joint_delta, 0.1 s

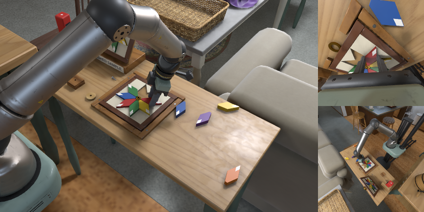R joints 27 53 23 90 -9 56 41, 555 -56 33, -23 24 -94, -71 -71 -1, 33. Torso joints 526. Base. Camera -35 -566 809, 54 44 -72, 63 -78 0

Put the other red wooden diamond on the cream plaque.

R497500498498498504503513
